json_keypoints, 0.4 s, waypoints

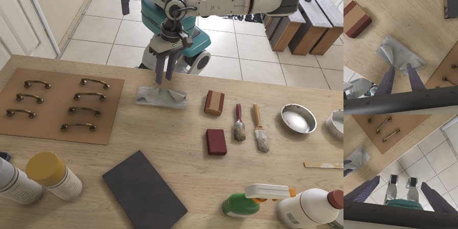R 366 70 250, 0 0 -100, 0 -100 0, 128. L 356 345 85, 15 6 -99, 99 -1 15, 37. Camera 728 748 666, -41 -37 -83, -75 65 8
{"right": {"points": [365.6, 70.0, 370.2, 365.7, 144.2, 250.3, 365.7, -3.8, 250.2]}, "left": {"points": [337.5, 337.8, 203.7, 384.2, 345.3, 89.7, 327.4, 345.6, 81.0]}}

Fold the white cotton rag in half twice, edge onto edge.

{"right": {"points": [365.9, 69.8, 370.1, 365.9, 143.9, 250.2, 365.9, -4.1, 250.1]}, "left": {"points": [367.4, 359.8, 227.3, 396.7, 343.0, 108.1, 346.6, 378.5, 106.6]}}
